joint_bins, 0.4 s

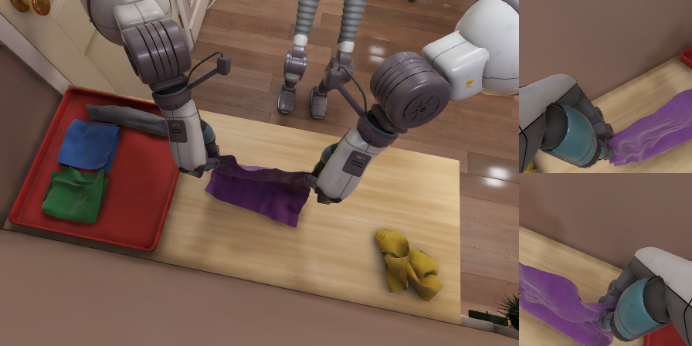R joints 98 60 -63 102 73 -68 46, 779 -286 166, -13 28 -95, 99 0 -13, 0, tips 19 54 152, 31 63 155, 3 60 154. L joints 146 21 -123 96 87 -43 75, 795 -67 189, -16 -18 -97, -98 14 14, 0, tips 19 -52 153, 31 -63 155, 5 -63 154. Torso joints 401. Base. Camera 980 -178 765, -29 -1 -96, -14 99 3

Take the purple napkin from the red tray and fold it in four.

133 140 132 149 127 127 139 0 128 128 128 128 128 128 128 128 128 139 140 137 153 108 119 150 0 128 128 128 128 128 128 128 128 128 128 128 128 128
